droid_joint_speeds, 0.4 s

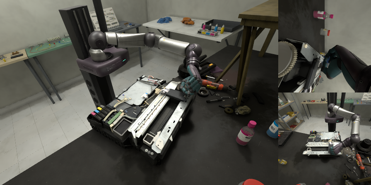R joints -59 101 -95 76 43 59 4, 620 2 143, -30 -78 -55, 92 -38 4, 0, tips 18 39 106, 19 52 108, 7 44 69, -10 41 62, -21 40 56. Torso joints 704. Base. Camera 804 -498 583, -53 57 -63, 78 61 -11

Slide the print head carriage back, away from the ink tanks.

[-0.14, -0.82, 0.49, 0.76, 0.78, -0.92, -1.07, 1.00, 0.000, 0.000, 0.000, 0.000, 0.000, 0.000, 0.000, 0.000, 0.000, 0.000, 0.000, 0.000, 0.000, 0.000, 0.000, 0.002, 0.000, 0.000, 0.000]
